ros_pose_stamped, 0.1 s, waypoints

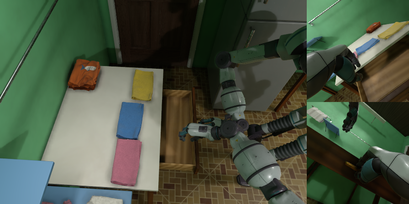R 547 15 697, 86 1 -51, 51 1 86, 0, tips 22 49 151, 31 65 153, 6 63 152. L 655 198 900, 25 -5 -97, -96 15 -26, 25, tips 21 -36 154, 29 -81 155, 6 -80 155. Base. Camera 817 755 1963, 3 -59 -81, -100 -7 1
right_pose: {position: {x: 0.5469, y: 0.0154, z: 0.6974}, orientation: {x: 0.610, y: 0.621, z: 0.348, w: 0.350}}
right_gripper: {position: 0.0000}
right_thumb: {thumb_x: 0.0216, thumb_y: 0.0494, thumb_z: 0.1514}
right_index: {index_x: 0.0306, index_y: 0.0646, index_z: 0.1531}
right_middle: {middle_x: 0.0058, middle_y: 0.0627, middle_z: 0.1525}
left_pose: {position: {x: 0.6555, y: 0.1980, z: 0.9001}, orientation: {x: -0.646, y: 0.753, z: -0.103, w: 0.080}}
left_gripper: {position: 0.0246}
left_thumb: {thumb_x: 0.0212, thumb_y: -0.0356, thumb_z: 0.1536}
left_index: {index_x: 0.0294, index_y: -0.0808, index_z: 0.1551}
left_middle: {middle_x: 0.0057, middle_y: -0.0804, middle_z: 0.1547}
base: {forward: 0.0000, left: 0.0000, turn_left: 0.000}

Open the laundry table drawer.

right_pose: {position: {x: 0.5324, y: 0.0160, z: 0.6994}, orientation: {x: 0.614, y: 0.620, z: 0.346, w: 0.344}}
right_thumb: {thumb_x: 0.0244, thumb_y: 0.0700, thumb_z: 0.1431}
right_index: {index_x: 0.0292, index_y: 0.0508, index_z: 0.1470}
right_middle: {middle_x: 0.0062, middle_y: 0.0584, middle_z: 0.1500}
left_pose: {position: {x: 0.6548, y: 0.1980, z: 0.9007}, orientation: {x: -0.645, y: 0.752, z: -0.105, w: 0.083}}
left_thumb: {thumb_x: 0.0211, thumb_y: -0.0348, thumb_z: 0.1536}
left_index: {index_x: 0.0293, index_y: -0.0801, index_z: 0.1552}
left_middle: {middle_x: 0.0057, middle_y: -0.0803, middle_z: 0.1547}
base: {forward: 0.0006, left: 0.0000, turn_left: 0.000}
